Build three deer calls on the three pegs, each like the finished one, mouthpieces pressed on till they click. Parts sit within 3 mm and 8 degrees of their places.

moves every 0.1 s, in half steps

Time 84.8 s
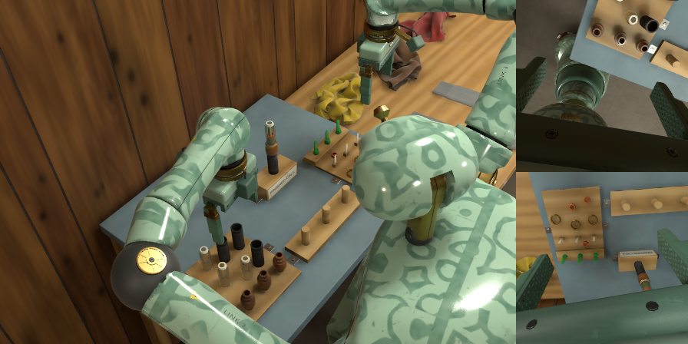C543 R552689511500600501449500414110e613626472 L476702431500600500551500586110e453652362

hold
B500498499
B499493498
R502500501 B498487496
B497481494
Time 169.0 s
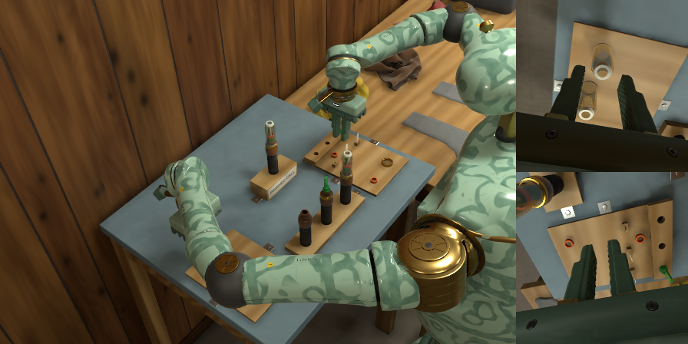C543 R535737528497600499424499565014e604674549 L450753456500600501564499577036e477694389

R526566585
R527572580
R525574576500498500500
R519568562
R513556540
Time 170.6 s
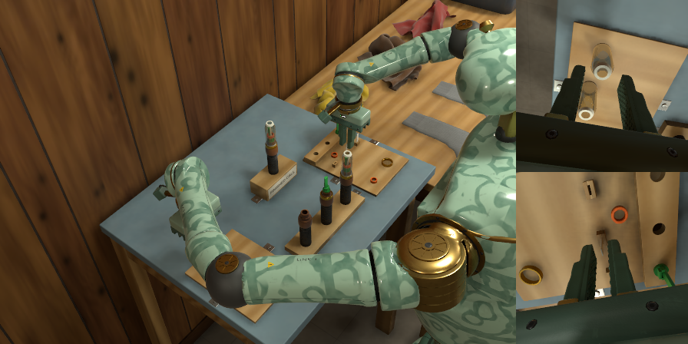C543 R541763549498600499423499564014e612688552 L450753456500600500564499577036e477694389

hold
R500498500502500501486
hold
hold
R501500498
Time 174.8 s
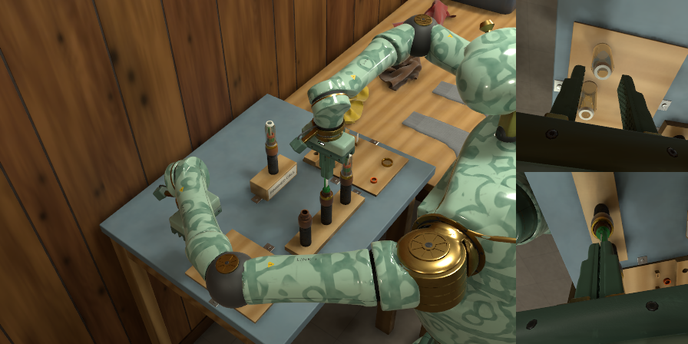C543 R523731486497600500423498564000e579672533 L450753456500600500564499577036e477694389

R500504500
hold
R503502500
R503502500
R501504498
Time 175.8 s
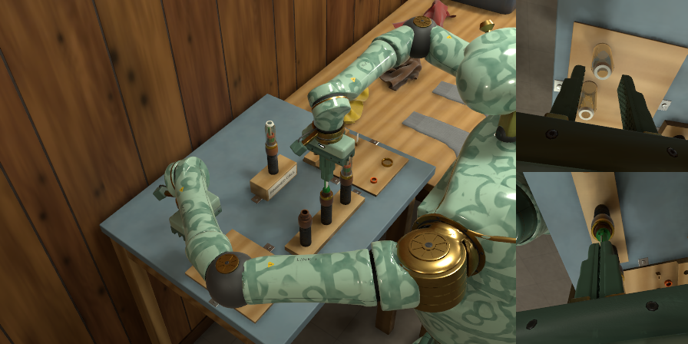C543 R523732486497600500423498564000e578673533 L450753456500600500564499577036e477694389

R501498498500500500512
hold
hold
hold
R503488502500502500500
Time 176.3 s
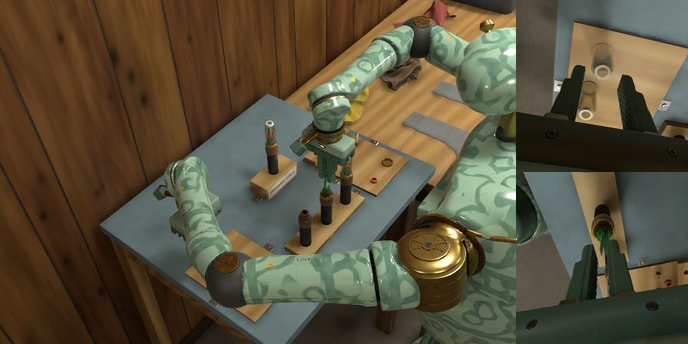C543 R523732486497600500424498564012e578673533 L450753456500600500564499577036e477694389

R508468506500506500500
R523452522500512500515
R546448545498518499500
R565466567498522499500
R575492579500526500500
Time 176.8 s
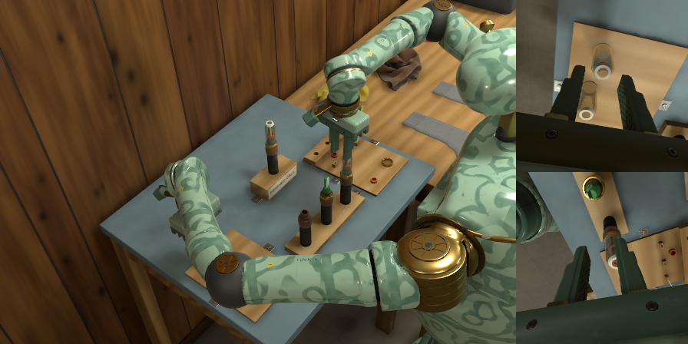C543 R533722497497600500434498575027e589667540 L450753456500600501564499577036e477694389

R579520582500526500500
R577540578498524499500
R570558570500524497500
R563572565500526497500
R553586555501526498500
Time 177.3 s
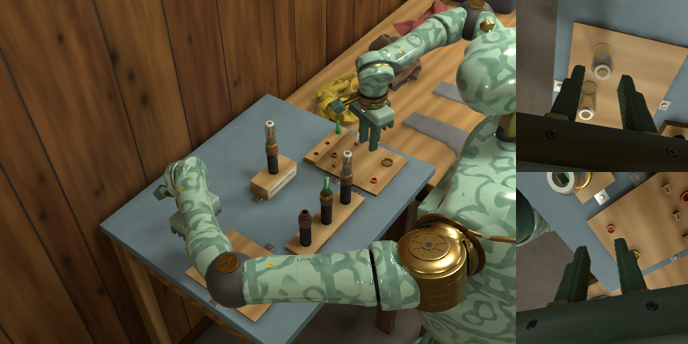C543 R552736516497600499453499588027e613675552 L450753456500600501564499577036e477694389

R543598543501524498500
R528604526500520500500
R515610514500514500500
R505600504500508500500
R500574500
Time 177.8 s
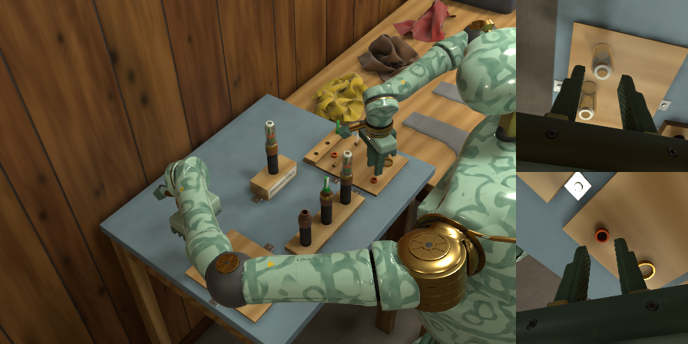C543 R556763522498600499466500594027e620690553 L450753456500600500564499577036e477694389

R500544497
R500518497
hold
R500498500
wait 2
R502510501
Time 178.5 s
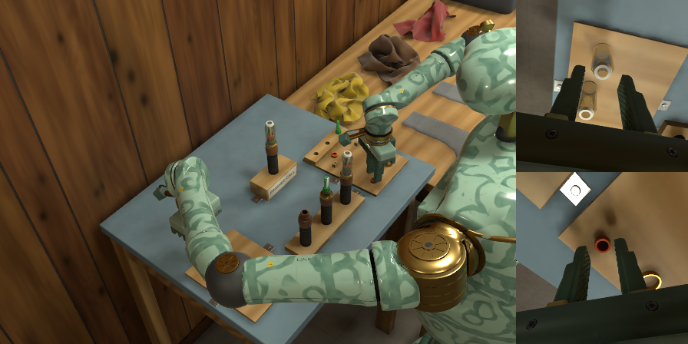C543 R556767521498600499466500594027e620693553 L450753456500600500564499577036e477694389

R503520500
R501522498
R501516498
R500508500
hold
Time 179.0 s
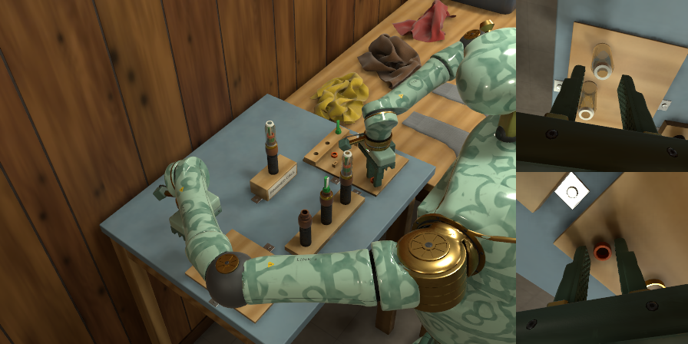C543 R556772522498600499466500594027e619695552 L450753456500600500564499577036e477694389

hold
R501498498500500500473
hold
hold
hold
R500496500
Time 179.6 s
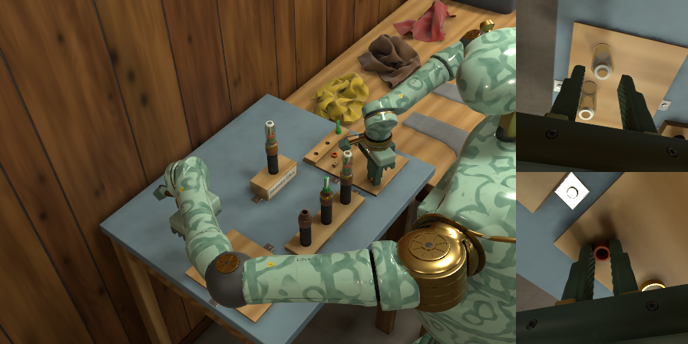C543 R556772521498600499466500594017e619695552 L450753456500600500564499577036e477694389

R500480500
R501458498
R500428497500494500500
R496406495500486500500
R490394487500482500500
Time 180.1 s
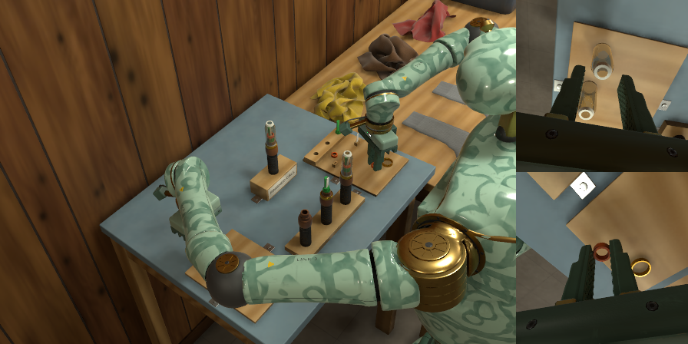C543 R556755521497600500460499592017e620688553 L450753456500600500564499577036e477694389

R483394480501480498500
R473396472500478497500
R465404464498478499500
R455412451500480500500
R446426442500480500500
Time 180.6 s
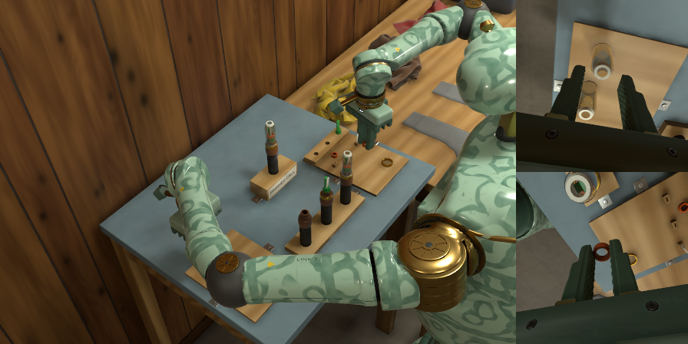C543 R547730511498600500443499582017e611674551 L450753456500600500564499577036e477694389

R437440435500478500500
R431454428500480500500
R428474426502480501500
R428492423500478503500
R435514433499480502500
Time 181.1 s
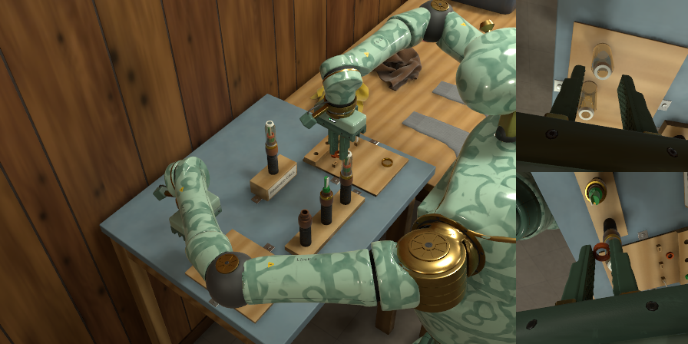C543 R528722492498600500428499569017e587666539 L450753456500600500564499577036e477694389

R450532447499482502500
R470540470500488503500
R490536490
R500522500
hold
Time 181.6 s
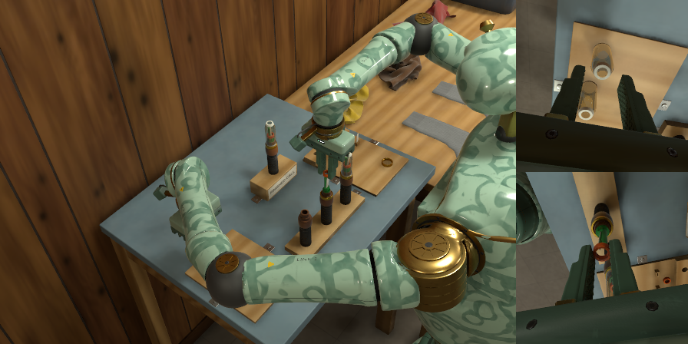C543 R523729486498600500424498564017e579671533 L450753456500600500564499577036e477694389

R502500501500500500500
R501500498
hold
R501504498
R501508498
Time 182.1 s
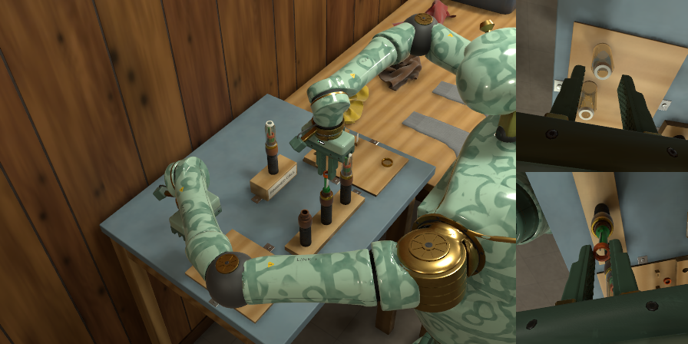C543 R523730486498600500424498564017e579671533 L450753456500600500564499577036e477694389

R503510500
R503508500
hold
hold
R500500500
R499500502
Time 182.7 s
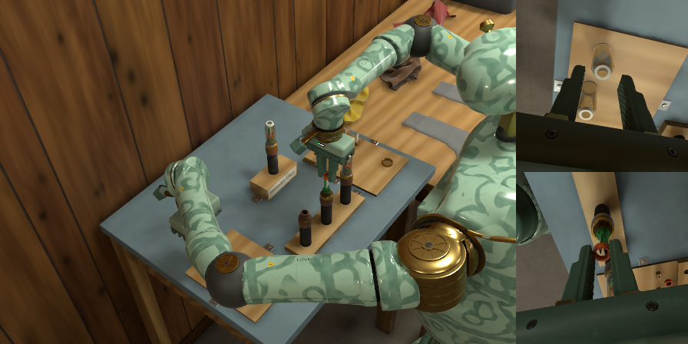C543 R523732486498600500424498564017e579672533 L450753456500600500564499577036e477694389

R496500502
R495498504
hold
hold
R503500500
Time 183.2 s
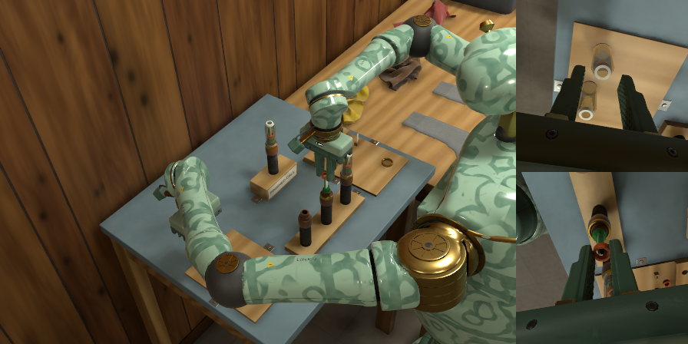C543 R522732487498600500424499564017e578672533 L450753456500600500564499577036e477694389

R505498496
hold
hold
R501502498
R501506498
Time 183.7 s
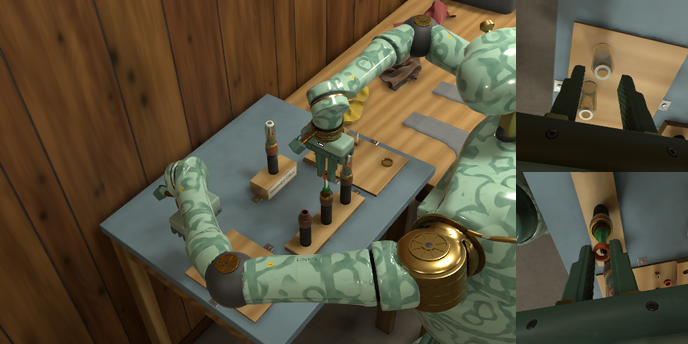C543 R522732487498600500424498564017e578672533 L450753456500600500564499577036e477694389

R501508498
R500508500
R502508501
R503510500
R501510498
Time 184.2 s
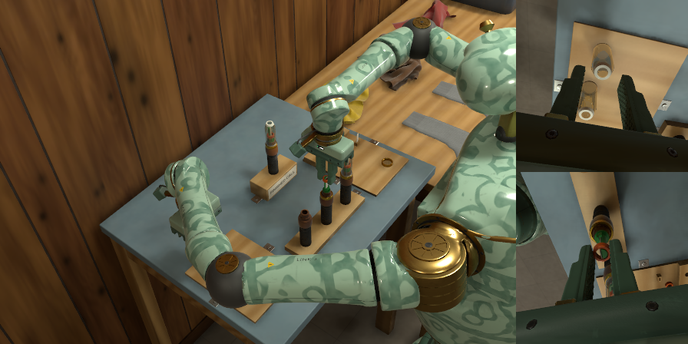C543 R523734487498600500424499564017e578674533 L450753456500600500564499577036e477694389

R501510498
R501510498
R501510498
R500510500
R502510501
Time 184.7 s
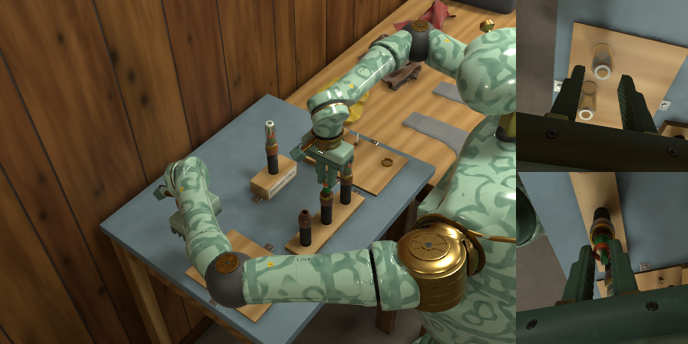C543 R522737486498600500424499565017e578675533 L450753456500600500564499577036e477694389

R503510500
R501510498
R501506498
hold
hold
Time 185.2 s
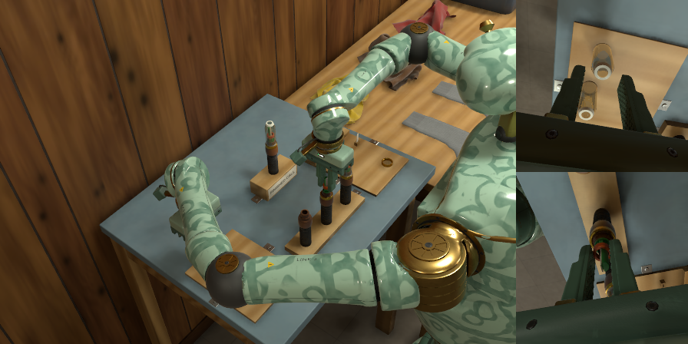C543 R523739486498600500424498565017e578677533 L450753456500600500564499577036e477694389

hold
hold
R500500500500500500510
hold
hold
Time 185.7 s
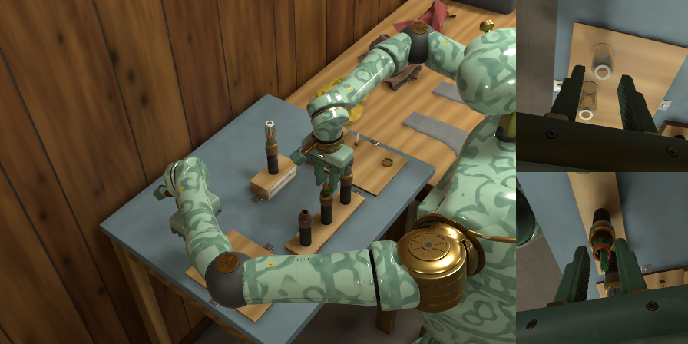C543 R522739486498600500424499565027e578677533 L450753456500600500564499577036e477694389

hold
R503490500
R503472502e505492504
R512452511500500500513
R525434526
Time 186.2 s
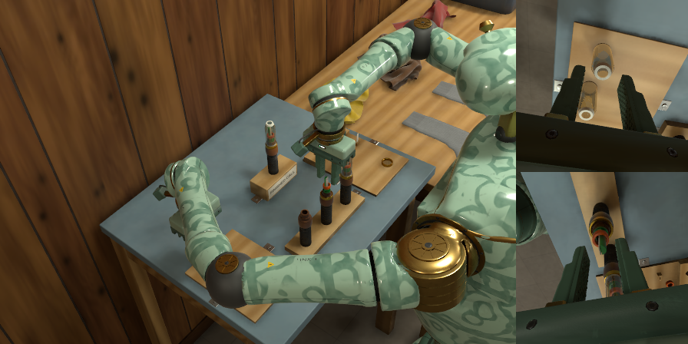C543 R524732488498600500424498564040e579675534 L450753456500600501564499577036e477694389

R542434547
R557454563
R568478576
R570500580498500499500
R569518577
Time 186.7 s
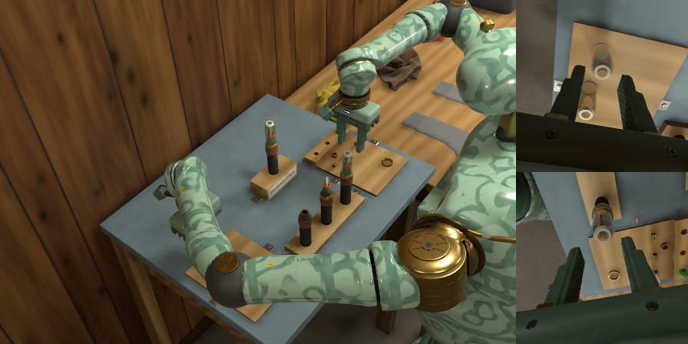C543 R540725506497600499424498564040e599668546 L450753456500600501564499577036e477694389

R571530576
R569540575
R564548571
R561556569
R556562565
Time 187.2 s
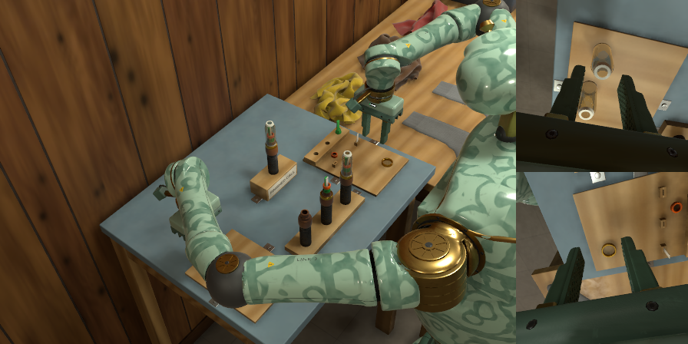C543 R557738525497600499424498564040e623675553 L450753456500600501564499577036e477694389

R554570558
R549578555
R539584545
R530592533
R520584520500500500500
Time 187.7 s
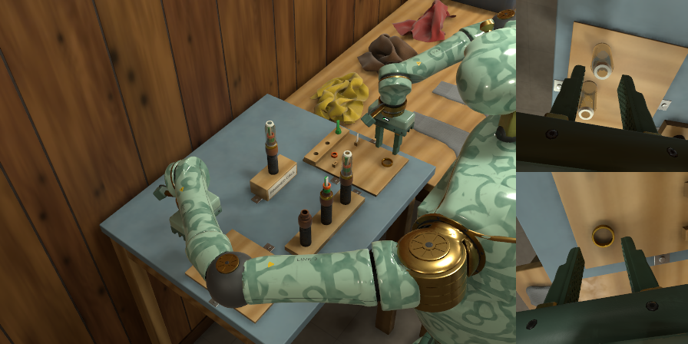C543 R567760537498600499424499565040e636685554 L450753456500600501564499577036e477694389

R511566508
R503540502
R500518500
hold
hold
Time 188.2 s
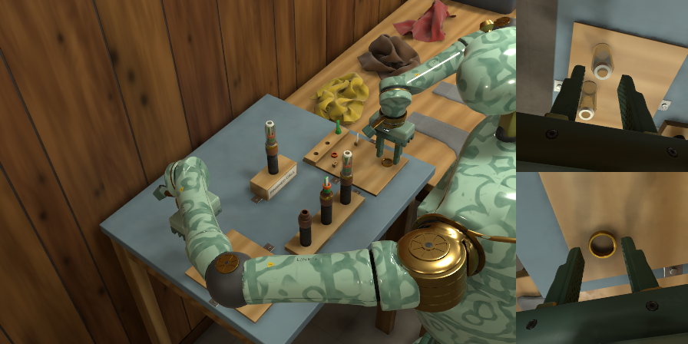C543 R568768538498600499424499565040e636689554 L450753456500600500564499577036e477694389

R501508498
R500518500
R500520500
R500514500
R500506500
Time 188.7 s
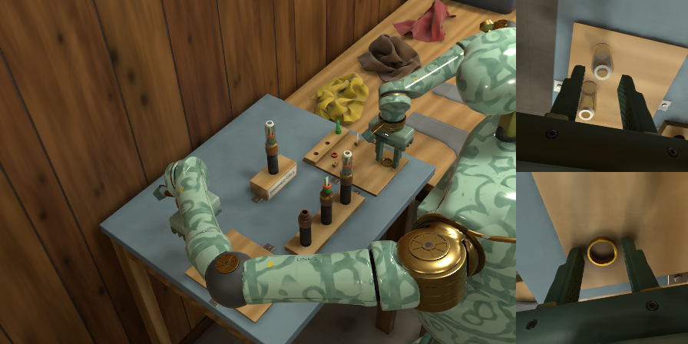C543 R568772538498600499424499565040e635691554 L450753456500600500564499577036e477694389

R500502500
hold
R501498498500498500460
R501498498
R500498500500500500500
R500500500
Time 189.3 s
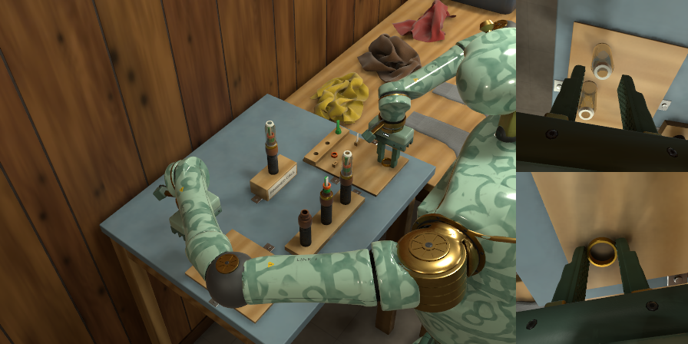C543 R568772538498600499423499564030e635691554 L450753456500600500564499577036e477694389

R500488500
R503470500
R503442500
R501412498
R493396492
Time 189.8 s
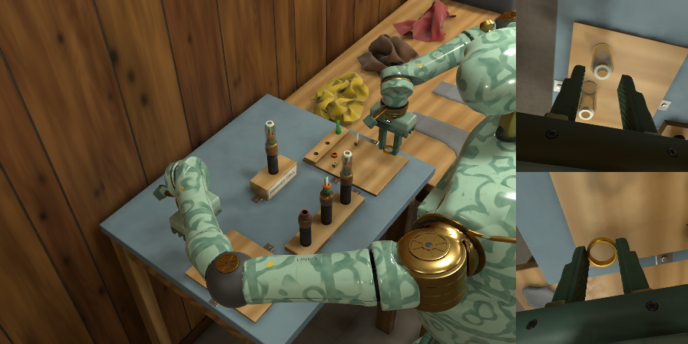C543 R568757538497600500423498564030e637686554 L450753456500600500564499577036e477694389

R484394481
R471404466
R457414450
R447424437
R441436428
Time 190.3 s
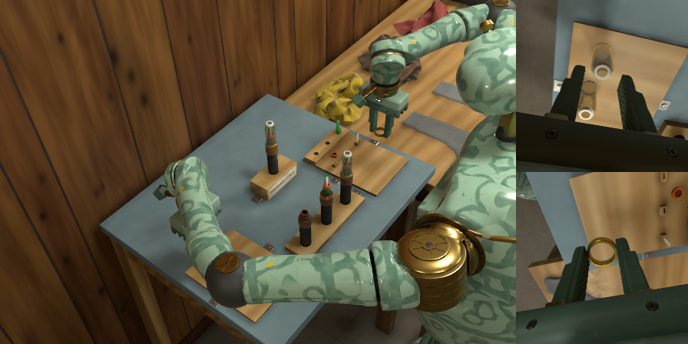C543 R558734526498600499423499564030e628676554 L450753456500600500564499577036e477694389

R437450425500500500500
R432458421
R433466419e406472472
R430472417e401478463
R428478416
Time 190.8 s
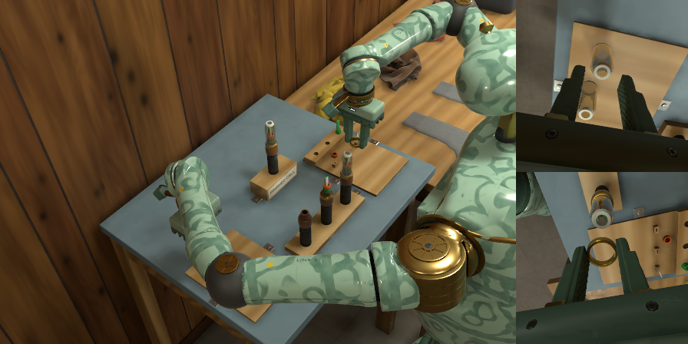C543 R540725505499600499423499564030e602669548 L450753456500600500564499577036e477694389

R428486416
R428492416500500503500
R429502414
R431512415
R431524418
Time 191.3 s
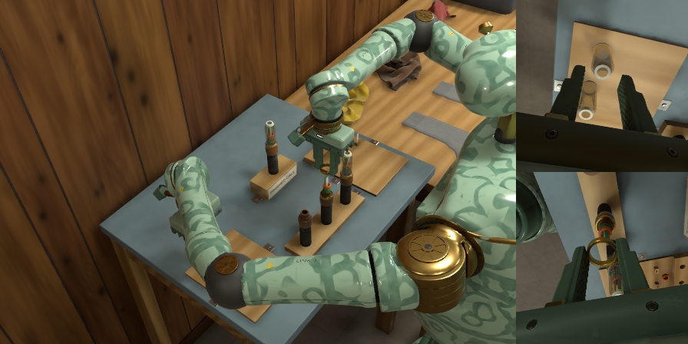C543 R521725483499600499423499564030e578668532 L450753456500600500564499577036e477694389

R435542426
R442560434
R459566451500500503500
R476558475
R490540493
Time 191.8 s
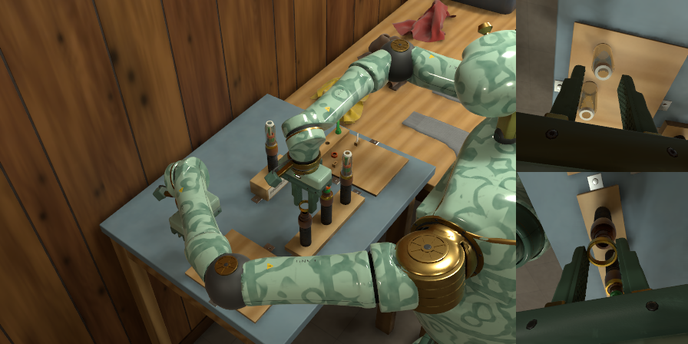C543 R509739470498600500423499564030e564677517 L450753456500600501564499577036e477694389

hold
R502504501
hold
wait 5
R500502500
R500506500
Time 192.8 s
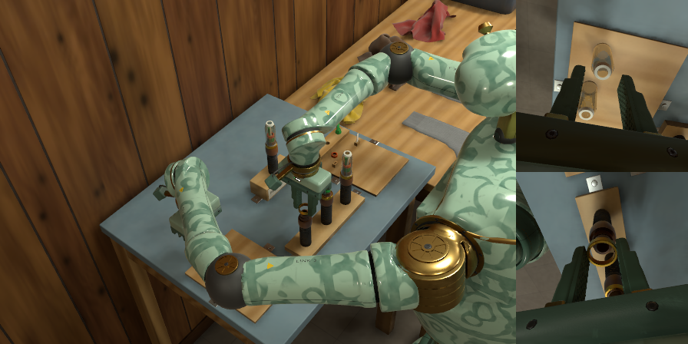C543 R509741470498600499423499564030e564679517 L450753456500600500564499577036e477694389

R500508500
R500508500
R502508501
R502508501
R501506498
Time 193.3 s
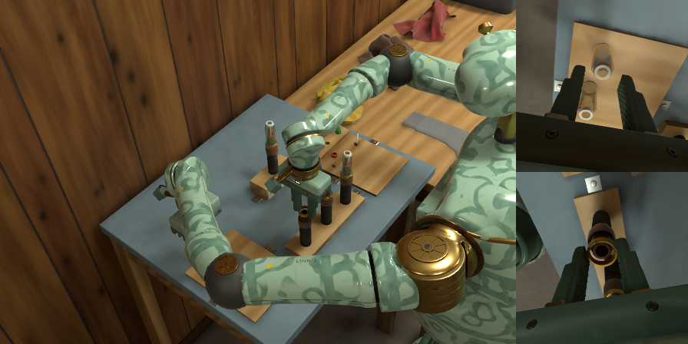C543 R509743470498600499423499564030e564680517 L450753456500600500564499577036e477694389

R501506498
R501508498
R500508500
R500508500
R501508498
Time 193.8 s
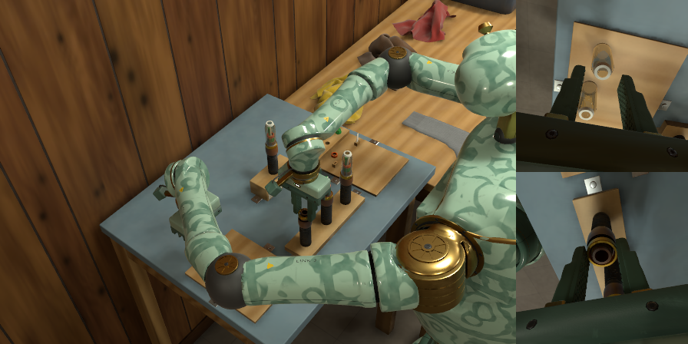C543 R509745470498600499423499564030e564681517 L450753456500600500564499577036e477694389

R503506500
R503506500
hold
hold
R500500500
hold
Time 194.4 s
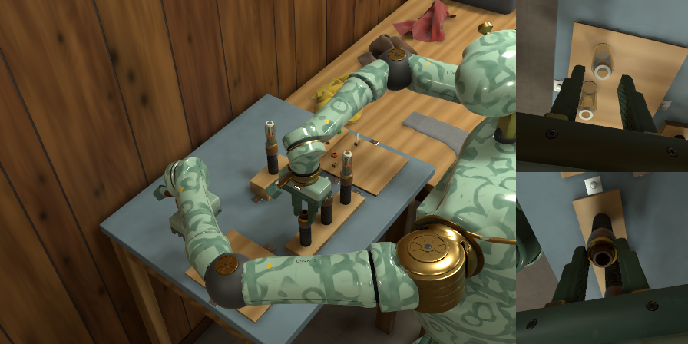C543 R509747470498600499423499564030e564682517 L450753456500600500564499577036e477694389

hold
R500500500500500500510 L500512500
L500526500
L500540500
L502546501
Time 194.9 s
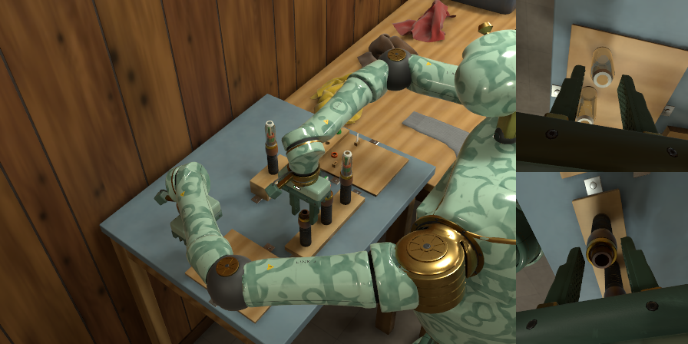C543 R509747470498600499423499564040e564682517 L450758457501600500564499577036e477697390

L503538500
L503524500
L500510500
hold
hold
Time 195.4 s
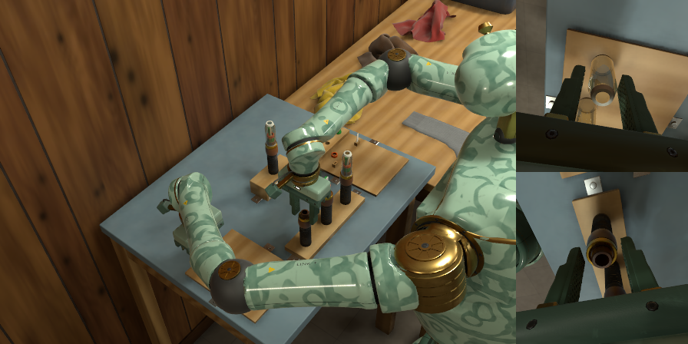C543 R509747470498600499423499564040e564682517 L450764457501600500564499577036e478700390

L501498498500500500464
hold
hold
hold
R503496500
R503480500
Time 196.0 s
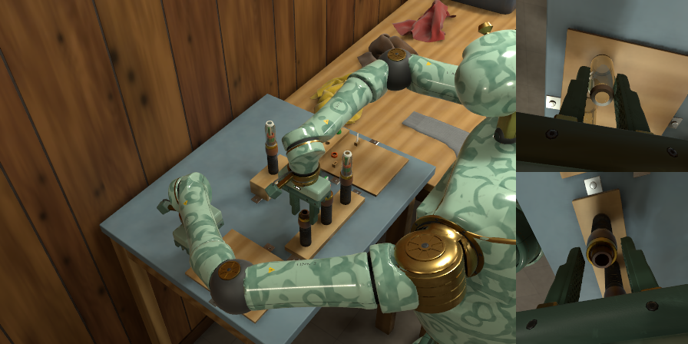C543 R509747470498600499423499564040e564682517 L450764456501600500564499577026e478700390

R502460504 L503496502
R507438520 L514484505
R513426540500500500475e524458528 L527470510
R521434566e539466547 L547452521
R526452585 L567438528
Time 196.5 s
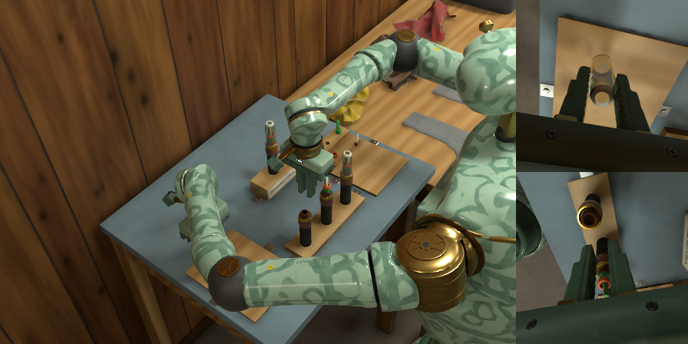C543 R511732478497600499423498564015e569673523 L455758459500600501564499577026e478696390

R528476596 L579436532
R527488600 L579434535
R529498602 L582436534
R530504603 L585436534
R531512601500500497500 L586438535
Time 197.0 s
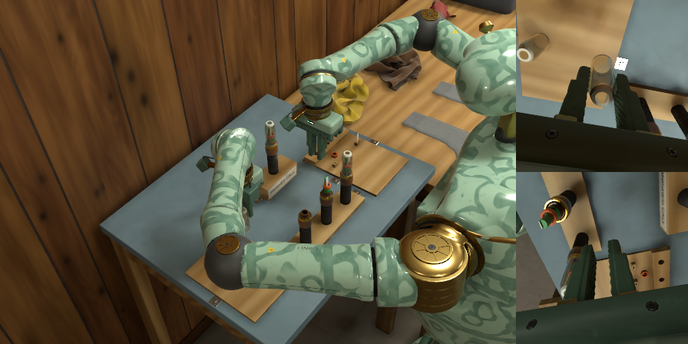C543 R519729505497600499423498564015e584671538 L477741468500600501564500577026e477687395

R530518600 L584440535
R528520599 L584440535
R528522599 L585438537
R528526599500500500500 L588440536
R529530597 L588444536
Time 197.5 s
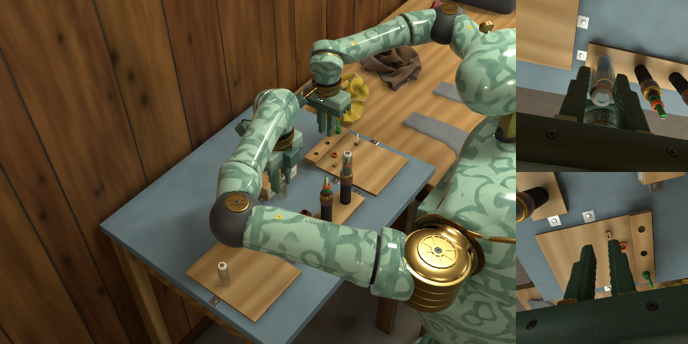C543 R526735532498600499423499564015e598673546 L499725477500600500564500576026e480674407

R527532598 L588448536
R526534595 L587452538
R527538593 L582464534500498500500
R526540592 L568480529
R524546588500500500500 L542508517
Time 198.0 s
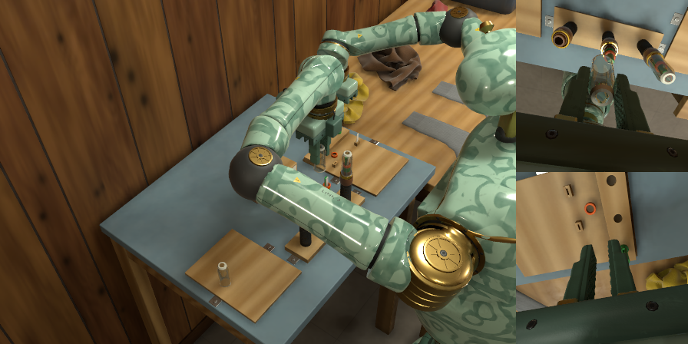C543 R534745557498600499423499564015e605679550 L521715486499600500564500577026e489663421

R521550578 L518530506e500528513
R515546556 L503542500e492538504
R509536532 L500542497
R503522512 L500542497
L501534498
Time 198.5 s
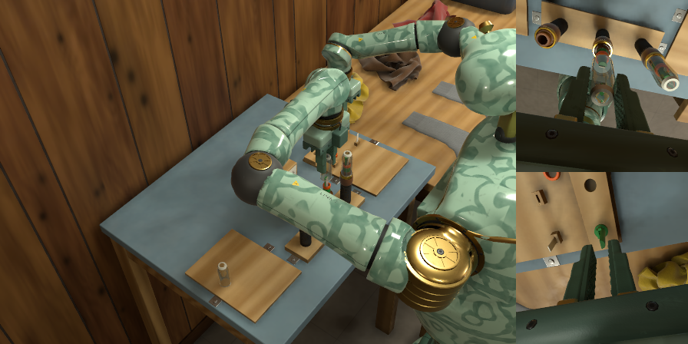C543 R537755571498600498423500564015e606685550 L523725487500600500564500577026e489670423

L501520498
hold
R500498500
hold
L501502498
R501498498 L503512500
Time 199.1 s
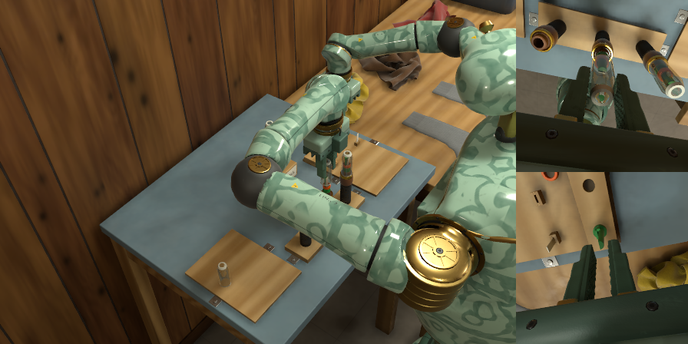C543 R537755571498600499423499564015e605685550 L523728487500600500564500577026e488672423

L503522500
L503528500500502500500
L501530498
L501522498
L501512498
